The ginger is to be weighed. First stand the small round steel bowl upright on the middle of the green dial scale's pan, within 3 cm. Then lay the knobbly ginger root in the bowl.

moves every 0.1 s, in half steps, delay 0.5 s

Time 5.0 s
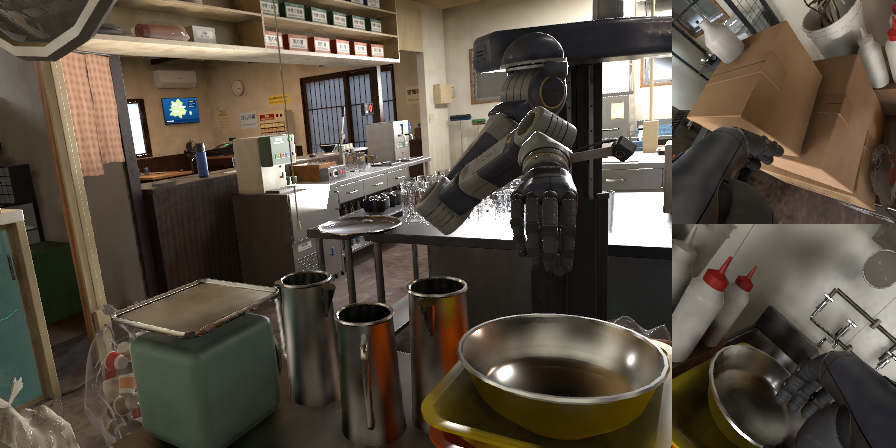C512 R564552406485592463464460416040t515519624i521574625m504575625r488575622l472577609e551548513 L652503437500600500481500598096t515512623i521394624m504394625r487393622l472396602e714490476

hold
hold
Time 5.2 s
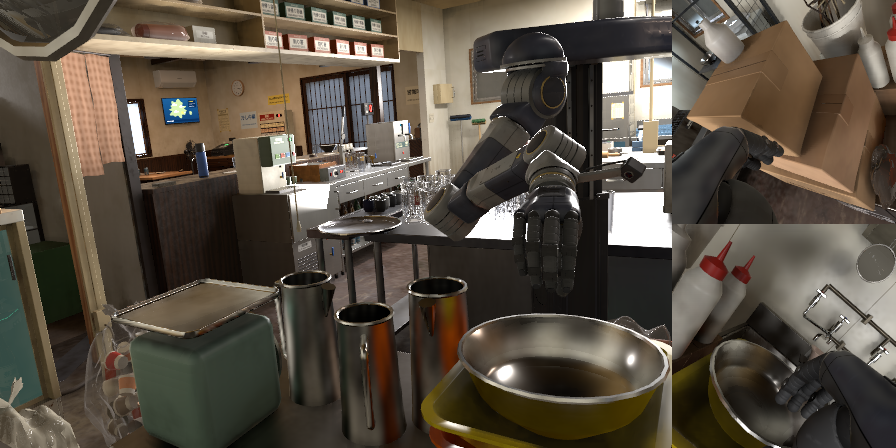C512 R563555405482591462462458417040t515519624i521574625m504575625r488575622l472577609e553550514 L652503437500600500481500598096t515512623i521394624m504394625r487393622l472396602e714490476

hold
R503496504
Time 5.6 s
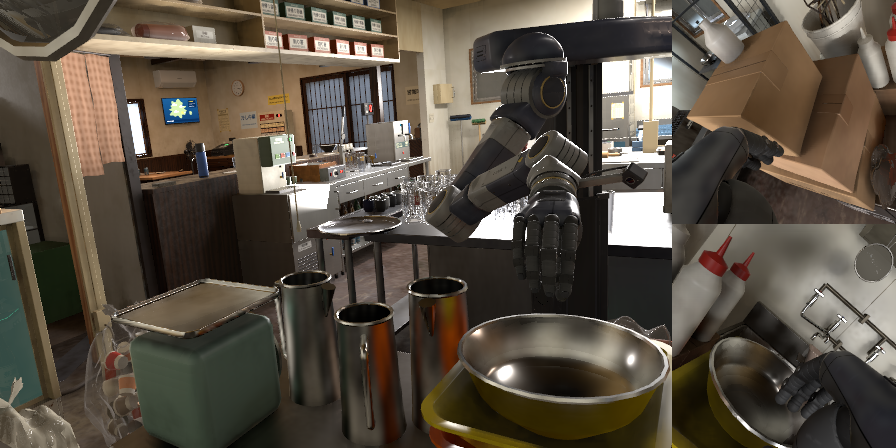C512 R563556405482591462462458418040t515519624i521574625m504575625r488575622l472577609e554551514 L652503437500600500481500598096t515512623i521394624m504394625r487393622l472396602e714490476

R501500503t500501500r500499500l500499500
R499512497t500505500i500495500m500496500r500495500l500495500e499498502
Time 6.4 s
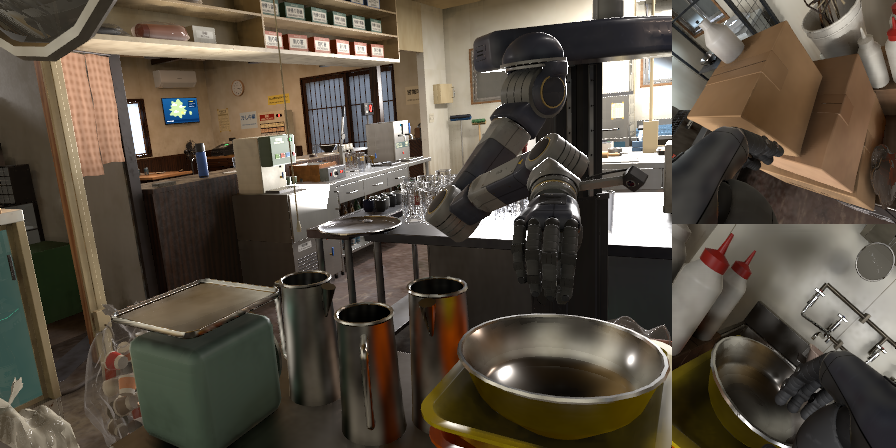C512 R563559403482591462462458418033t515523624i521570625m504572625r488571622l472573609e554551514 L652503437500600500481500598096t515512623i521394624m504394625r487393622l472396602e714489476

R502504501t500501500i500499500m500500501
Rt501508498i500496499m500498500
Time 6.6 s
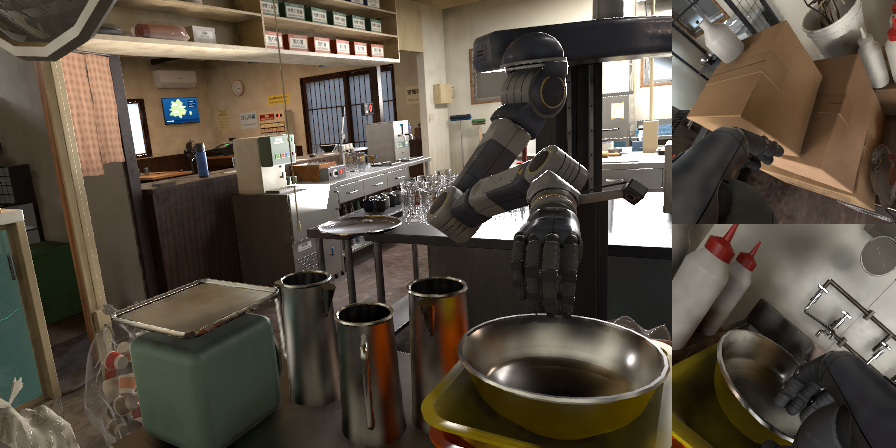C512 R562564402483591462462458418028t515525624i521568625m504569625r488568622l472570609e555552514 L652503437500600500481500598096t515512623i521394624m504394625r487393622l472396602e714490476

Rt501516495i500492498m500496499
R501498503t501517495i500491498m500495498r500495500
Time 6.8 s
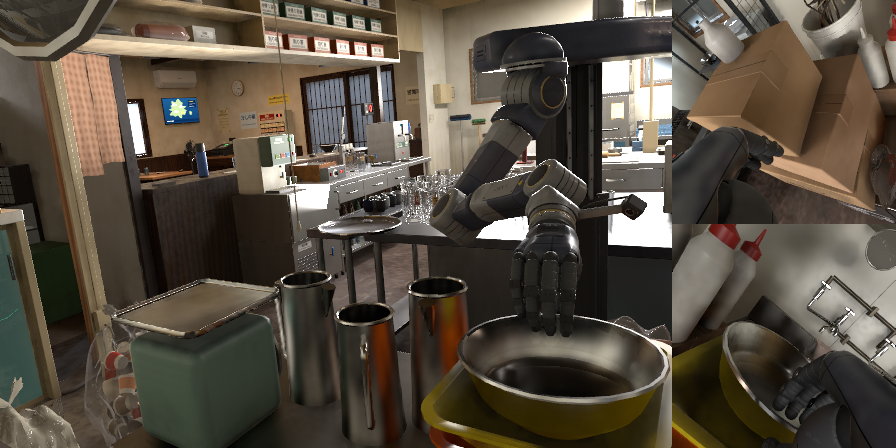C512 R561568400483591462462458418022t515528625i521564625m504565625r488564622l472566609e556553515 L652503437500600500481500598096t515512623i521394624m504394625r487393622l472396602e714490476

Rt502519493i499490497m500494498l500498500
R501496503t502518492i499490496m500494498
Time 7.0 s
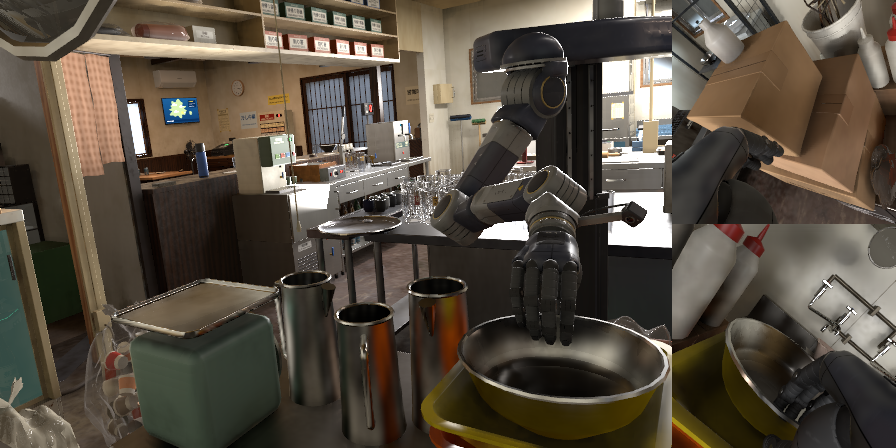C512 R561569400483591461462458418018t515530625i521563625m504564625r488563622l472565609e557553515 L652503437500600500481500598096t515512623i521394624m504394625r487393622l472396602e714490476

R503488504495502504500t502518492i499489496r500495498
R503476504490504511500t502518492i500488495m500496499l501497499
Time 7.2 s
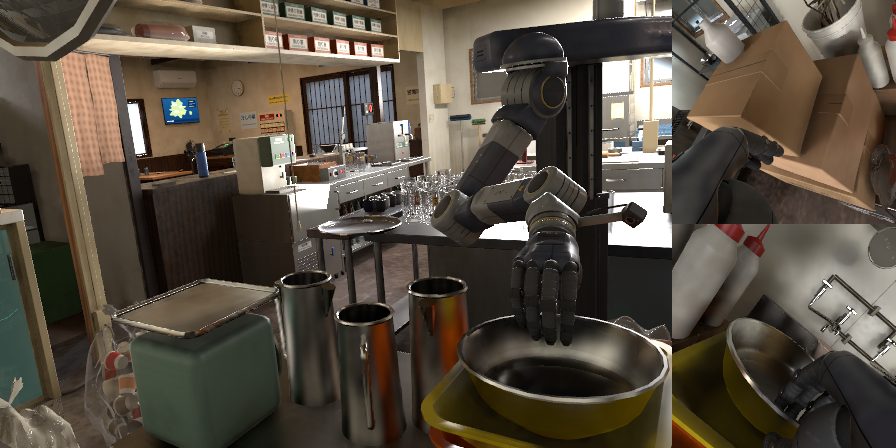C512 R561569400483591461462458418009t516537623i521559624m504563625r488563622l472565609e557553515 L652503437500600500481500598096t515512623i521394624m504394625r487393622l472396602e714490476

R504462505484506518500i500487495
R506450505479508523500i500485494m500497499e514510503
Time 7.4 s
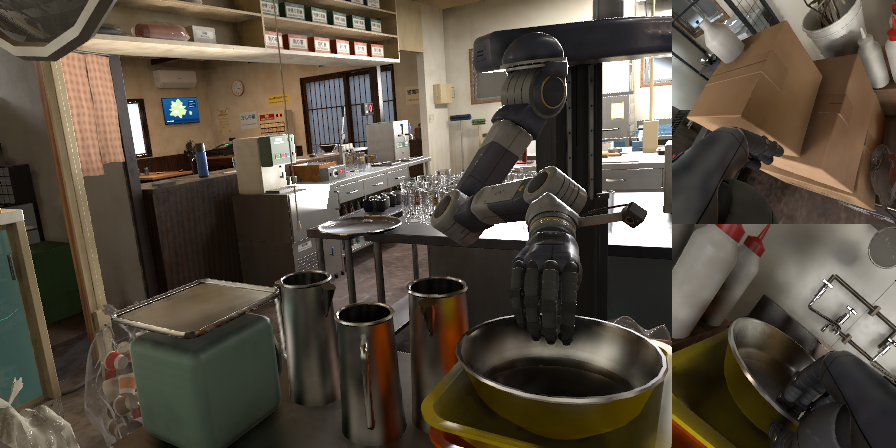C512 R561569400483591462462458418001t516542621i521556624m504559624r488560622l472565609e557553515 L652503437500600500481500598096t515512623i521394624m504394625r487393622l472396602e714490476

R506442505480508521500t501518491l499498500e508504497
R504436505482506518500t500518491i498483493e504500493
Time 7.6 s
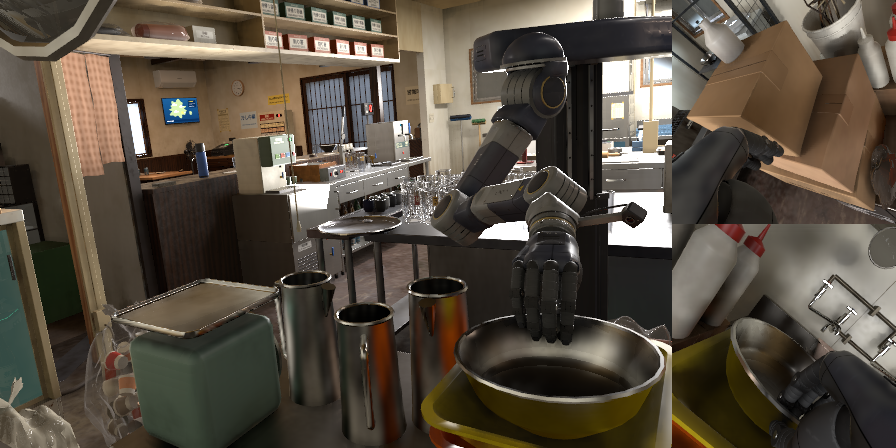C512 R561568400482590461462456418000t516543621i520557624m504555623r487559622l472565609e557553515 L652503437500600500481500598096t515512623i521394624m504394625r487393622l472396602e714490476

R503440504489504512500t499518491i498483493r500499500e496494486
R503452504l500497500e490488484
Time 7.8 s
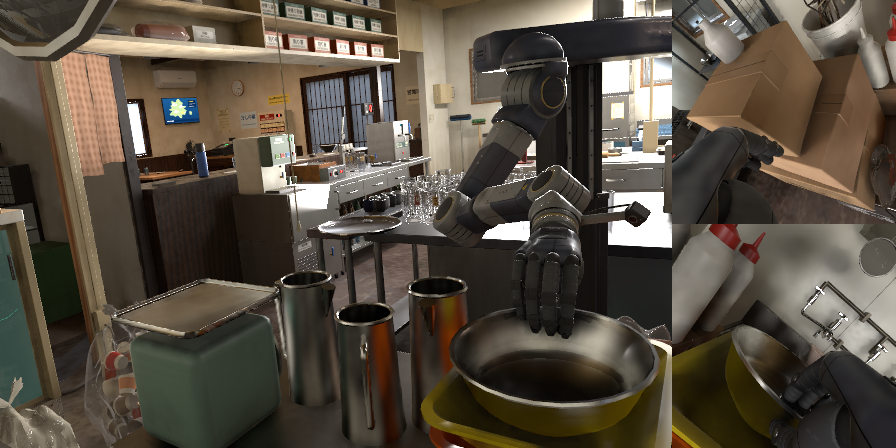C512 R561564400475586456463450422000t517544621i521557624m504554623r487557621l473564609e559555516 L652503437500600500481500598096t515512623i521394624m504394625r487393622l472396602e714490476

R503472504e492492489
Re496498495
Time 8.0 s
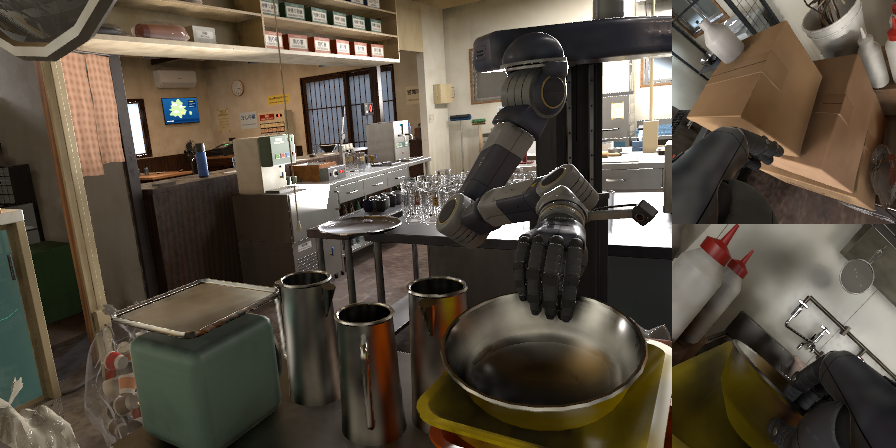C512 R561558400467581451465441427000t518544621i522558625m504554622r487557621l473564609e560555516 L652503437500600500481500598096t515512623i521394624m504394625r487393622l472396602e714489476

R501496503
R501496503497500501500t498518492r501498499l500497499
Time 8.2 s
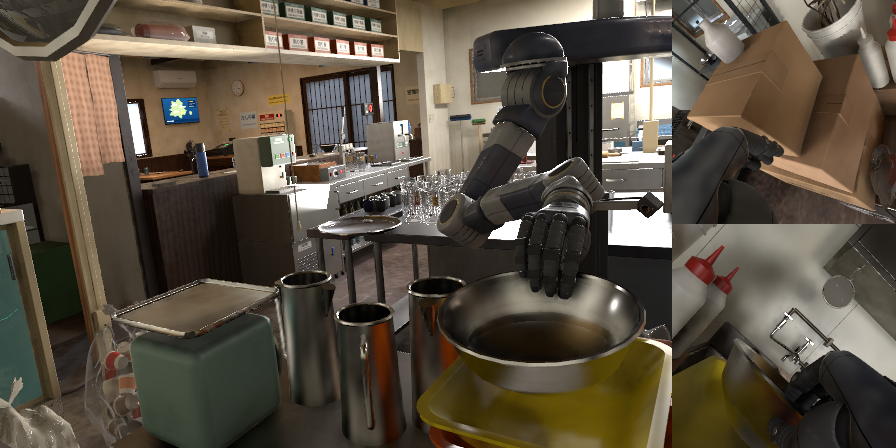C512 R561552400463577448467437430000t518544621i520558625m504554622r487557621l472564609e559555514 L652503437500600500481500598096t515512623i521394624m504394625r487393622l472396602e714489476

hold
hold
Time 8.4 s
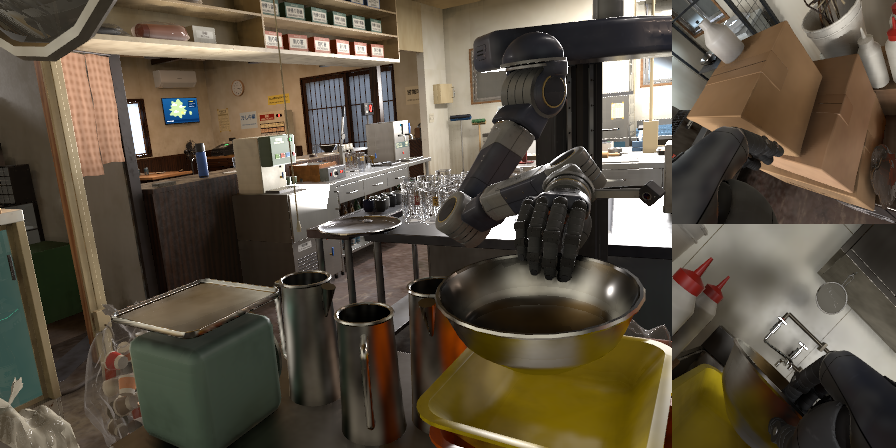C512 R561549400463577448467437430000t518544621i521557625m504554622r487557621l472564609e558554513 L652503437500600500481500598096t515512623i521394624m504394625r487393622l472396602e714489476

R490486511499502502500
R474472520499506502500r500499500l501498500
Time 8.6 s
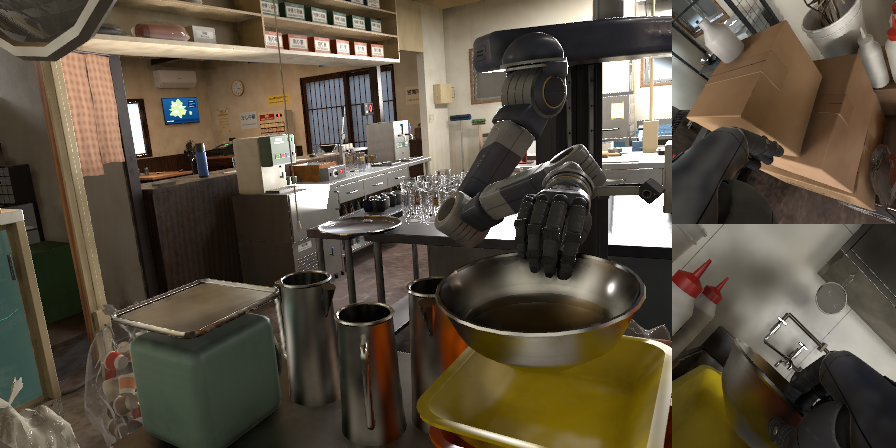C512 R561549400463577448467437430000t518544621i521557625m504554622r487557621l472564609e558554513 L652503437500600500481500598096t515512623i521394624m504394625r487393622l472396602e714490476

R449460532496510503500
R433458542496512503500
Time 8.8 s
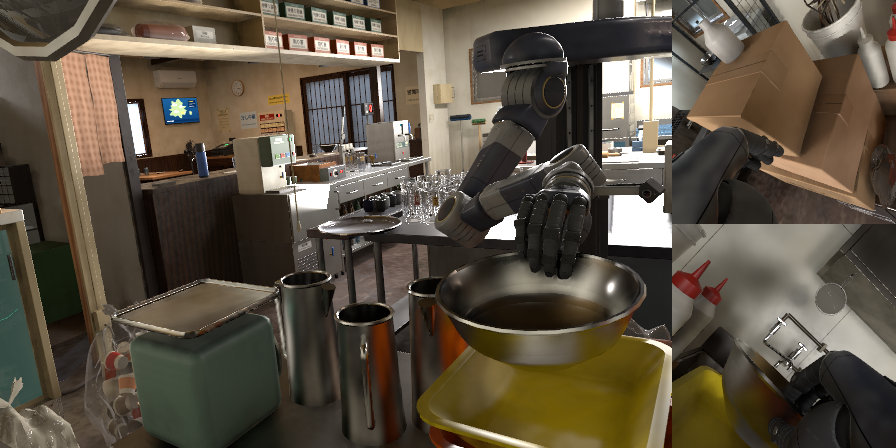C512 R561549400463577448467436430000t518543621i521558625m504554622r488556621l472563609e558554513 L652503437500600500481500598096t515512623i521394624m504394625r487393622l472396602e714490476

R419466550498514504500e483494536
R412476555498516504500t497519491m501498500e485496542
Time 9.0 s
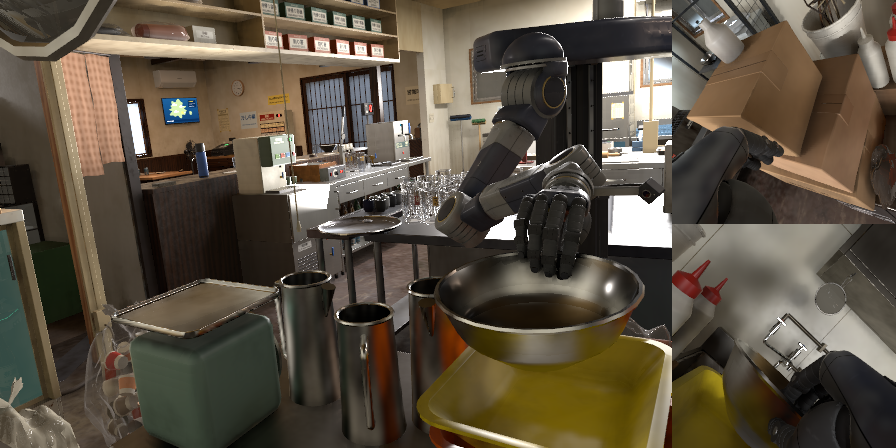C512 R560548400462577448467436430000t518543622i521557625m504554622r488556621l472563609e558554514 L652503437500600500481500598096t515512623i521394624m504394625r487393622l472396602e714490476

R408486555498516504500e494500546
R408494555496516503500e500504547
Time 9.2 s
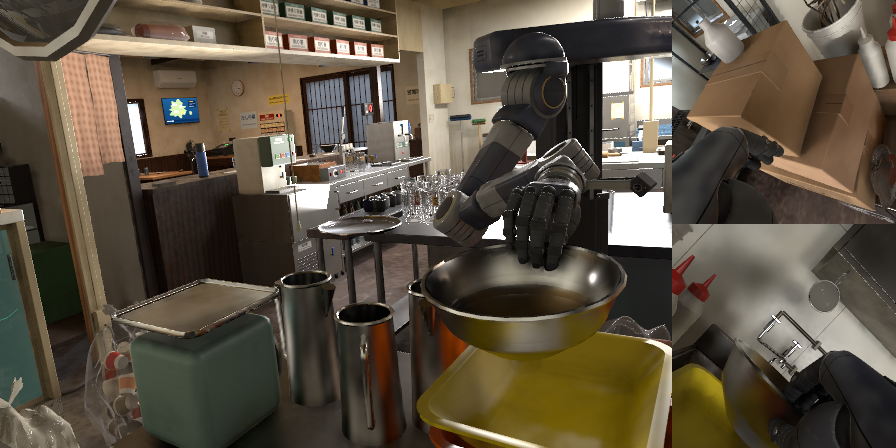C512 R555544403460576449465436432000t518543622i521557625m504554622r488557621l473564609e557554515 L652503437500600500481500598096t515512623i521394624m504394625r487393622l472396602e714490476

R408496555497516505500e501504546
R409498556498516504500e514512537
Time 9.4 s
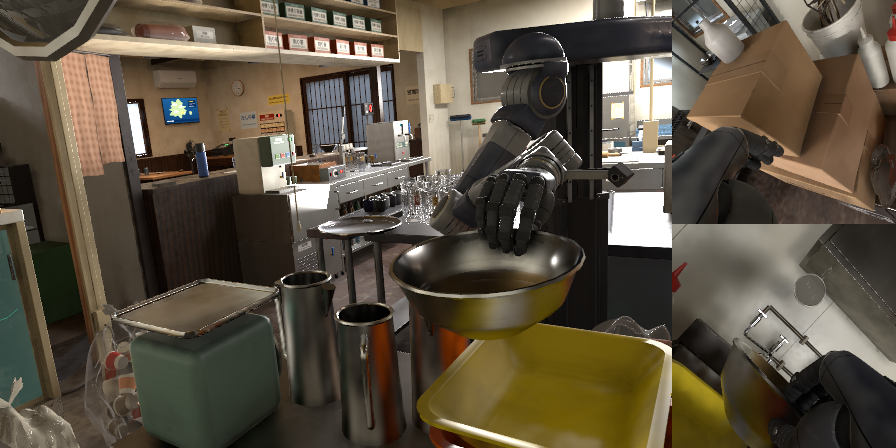C512 R546541408457575451462435434000t518543622i521557625m504554622r488557621l473564609e555553519 L652503437500600500481500598096t515512623i521394624m504394625r487393622l472396602e714489476

R408496555498516504500e534524522
R408496555498516504500e545530508
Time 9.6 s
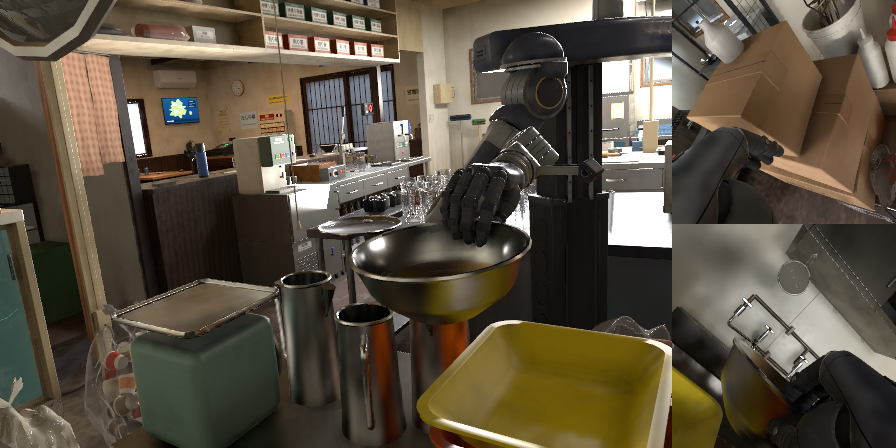C512 R536539414453575453459435437000t518543622i521557625m505554623r488557621l473564609e554553525 L652503437500600500481500598096t515512623i521394624m504394625r487393622l472396602e714490476

R409498556497516505500t496518491i498482492e542528497
R409498556497516505500e535522494
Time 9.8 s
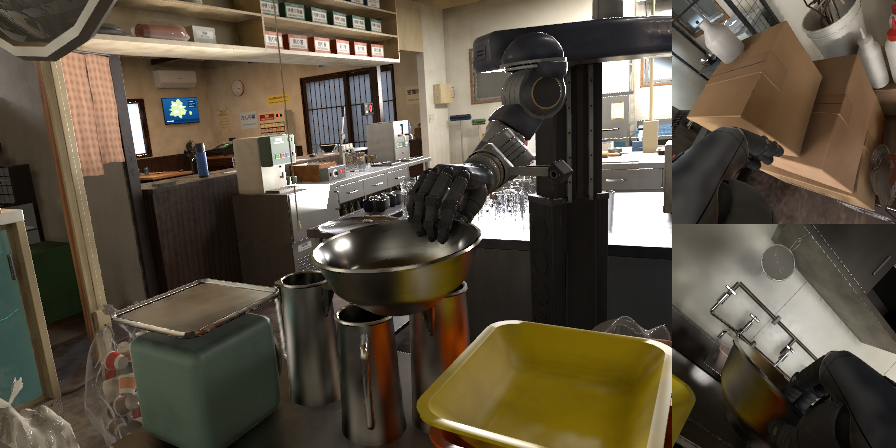C512 R525539420450574455456434440000t518543622i521557625m505554623r488557621l473564609e554553530 L652503437500600500481500598096t515512623i521394624m504394625r487393622l472396602e714490476

R408498555498516504500e525514486 L503498504
R408496555498516504500e517508480
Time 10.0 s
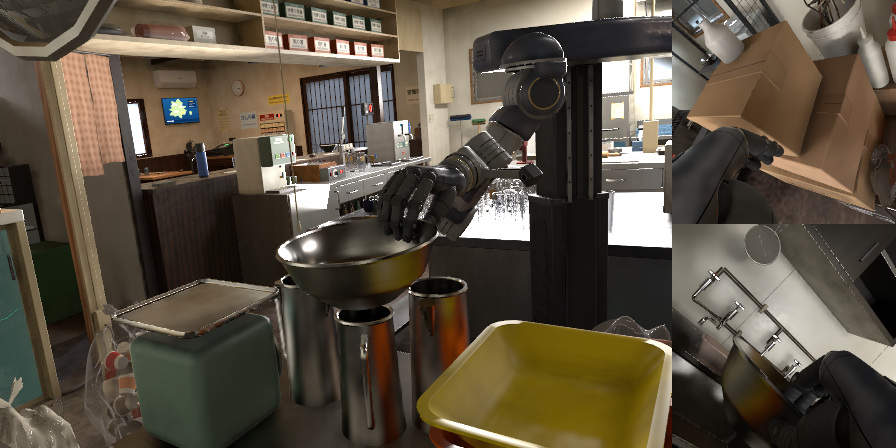C512 R514539426447574458453433443000t518543622i521557625m505554623r488557621l473564609e557556533 L652503437500600500481500598096t515512623i521394624m504394625r487393622l472396602e714490476

R408496555497516505500e510506476
R407496557497516505500e504502475
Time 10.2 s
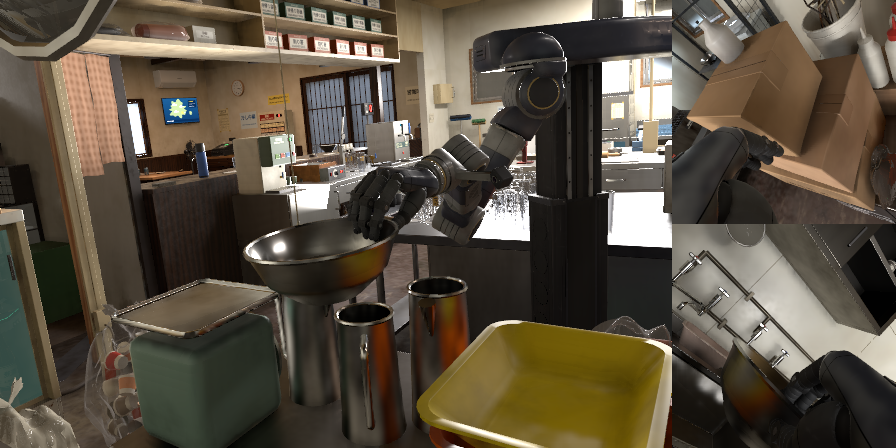C512 R504539432443573461450432446000t517543622i520557625m505554623r488557621l473564609e562559533 L652503437500600500481500598096t515512623i521394624m504394625r487393622l472396602e714490476

R409498556497516505500e493496478
R410504555498514504500e482490491
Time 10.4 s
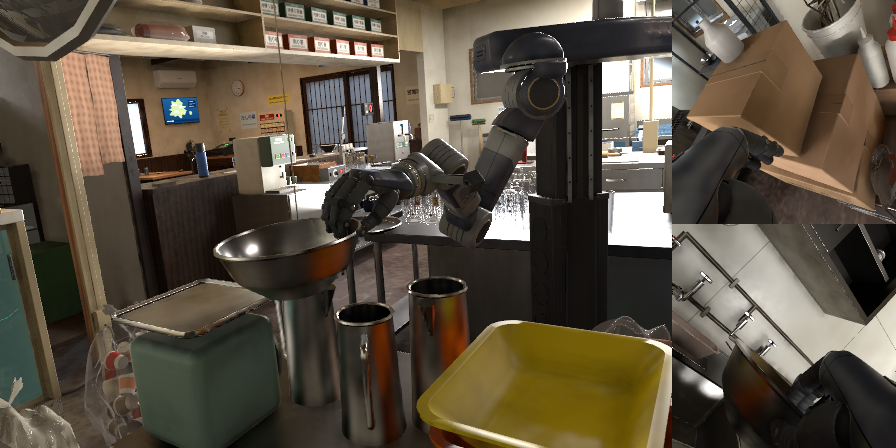C512 R493539438441572464447432449000t515543621i517557625m505554624r488556621l473563609e565560532 L652503437500600500481500598096t515512623i521394624m504394625r487393622l472396602e714489476

R418520549500512504500t499518491i503482492m500497498r500500501l499498499
R431538545500512504500
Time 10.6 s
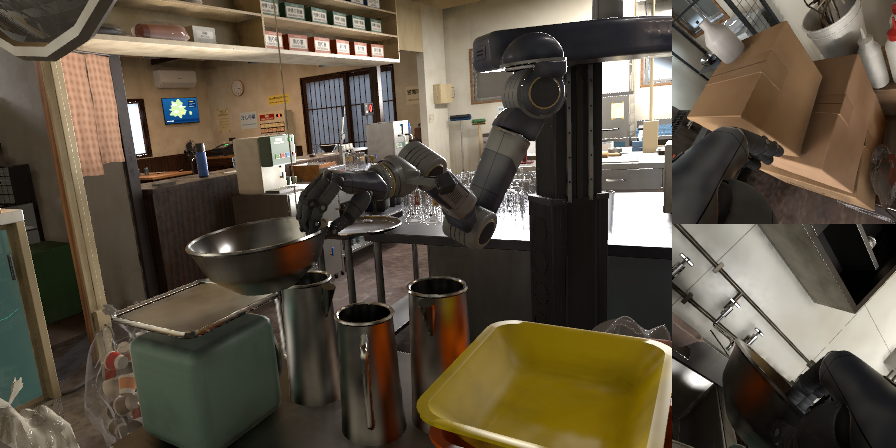C512 R483539444438571468445431453000t515543621i517557625m505554624r488556621l473563609e566561530 L652503437500600500481500598096t515512623i521394624m504394625r487393622l472396602e714490476

R460548529498508504500
R485548512i499483492r500498499
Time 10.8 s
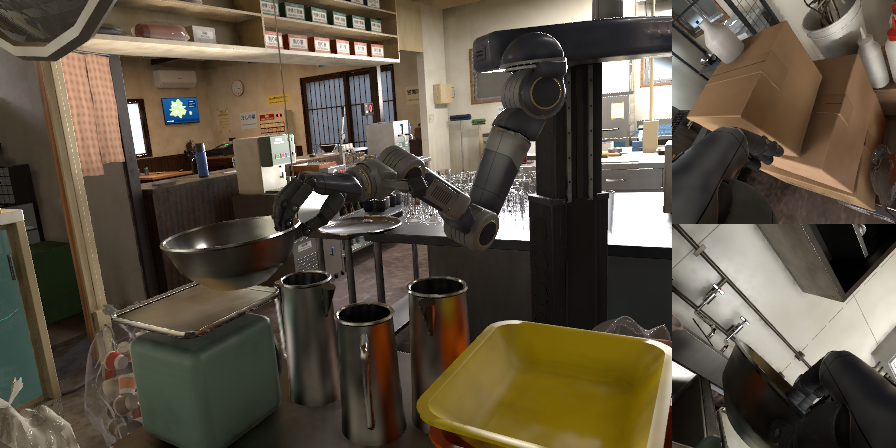C512 R472540450435571471443430456000t515543621i517557624m505554624r488556621l473563609e565561528 L652503437500600500481500598096t515512623i521394624m504394625r487393622l472396602e714490476

R498534504
R503518504i499484493r500495498
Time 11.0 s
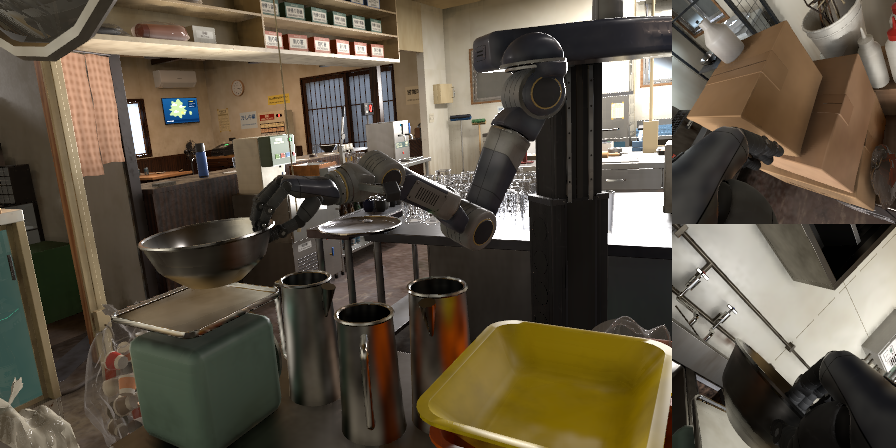C512 R463542455434570474442430459000t515543621i518557625m505554624r488556622l473563609e563559527 L652503437500600500481500598096t515512623i521394624m504394625r487393622l472396602e714490476

R503510504
R503506504500500500500t499514494i501487495m500498499r500497499l501499500
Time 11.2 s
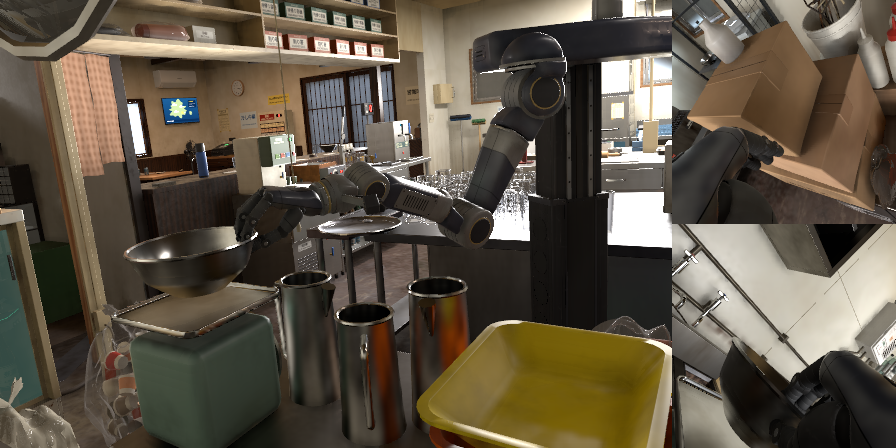C512 R457548458433570476441430461000t516543622i521556625m505554623r488557623l472564609e563559528 L652503437500600500481500598096t515512623i521394624m504394625r487393622l472396602e714490476

R501502503t499505498i500496498m500499499r500499500
Rt500499500i499501500m500501500r500501500l500501500
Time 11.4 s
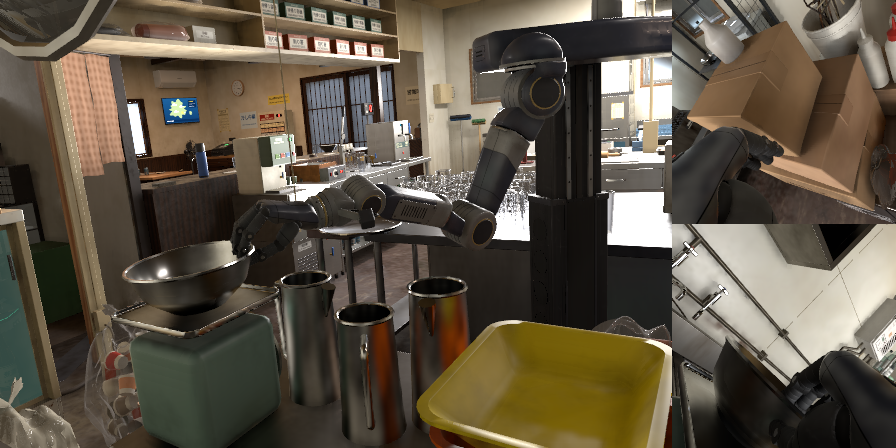C512 R456552458432570476441429461000t516543622i519556624m505554623r488558623l471563609e565560527 L652503437500600500481500598096t515512623i521394624m504394625r487393622l472396602e714490476

Rt500498500i498502500m500502500r500502500l500502500
Rt500497500i499503500m500503500r500503500l500503500
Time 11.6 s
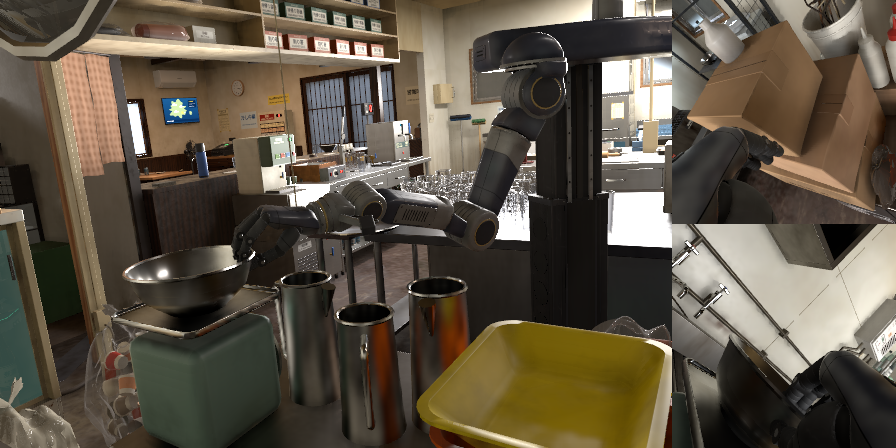C512 R457553459432569476441429461000t516543622i520556624m505554623r487557622l471563609e565561527 L652503437500600500481500598096t515512623i521394624m504394625r487393622l472396602e714490476

Rt500496500i499504500m500504500r501504500l500504500
Rt499490501i501507500m500508501r500508499l500505500
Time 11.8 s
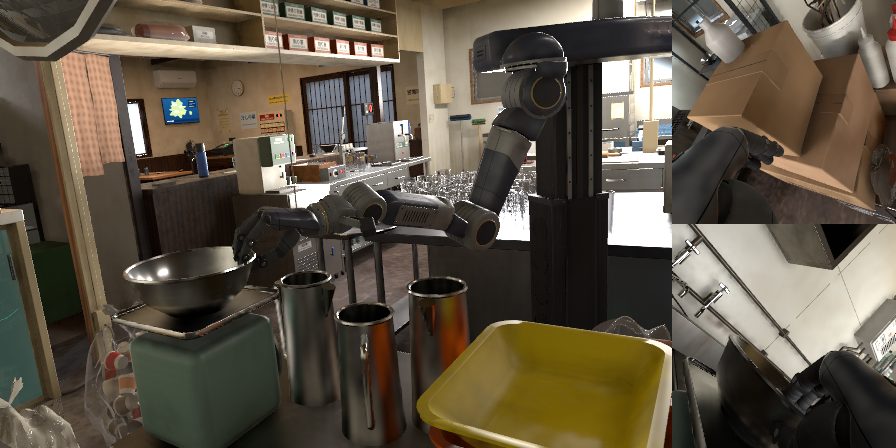C512 R457554459432569476441429461000t516542622i521557625m505554623r487558623l471563609e565561527 L652503437500600500481500598096t515512623i521394624m504394625r487393622l472396602e714490476

Rt499490502m500507501r500506499l500506500
Rt499492502m500506501l502504500
